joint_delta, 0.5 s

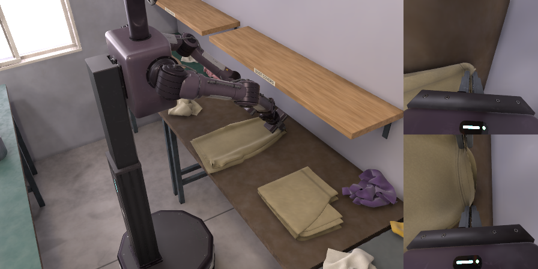R joints 69 10 -122 48 -15 -13 40, 686 -58 31, 60 19 -77, 79 1 62, 4. L joints 69 14 -122 51 -14 -13 39, 685 85 33, 61 -19 -77, 79 0 62, 6. Torso joints 835. Base. Camera -309 -1313 1176, 32 74 -59, 89 -45 -7

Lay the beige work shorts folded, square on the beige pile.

R532555504624491438508496 L530554503620491440505501 B500500500
